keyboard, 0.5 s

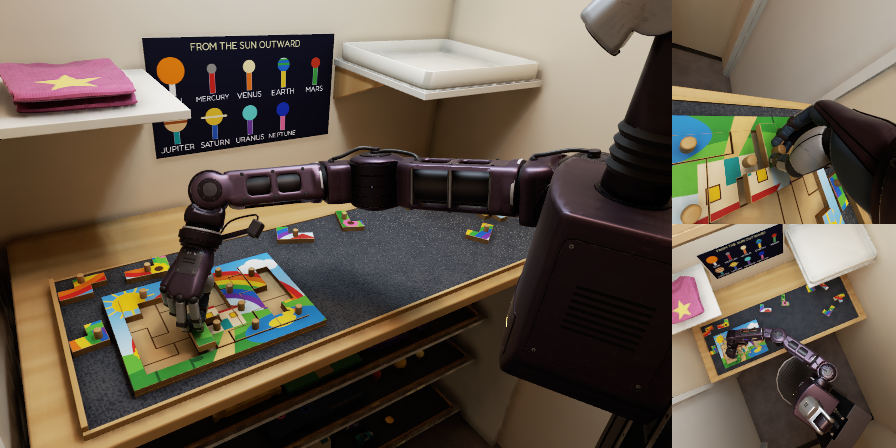R -179 517 578, 0 100 0, -21 0 -98, 6, tips 13 29 104, 20 47 105, 5 48 105, -8 35 52, -18 34 47. Base. Camera 572, 3 49 87, 100 -7 0

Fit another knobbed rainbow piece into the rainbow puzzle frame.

> a1 f4 w4 k1 x6
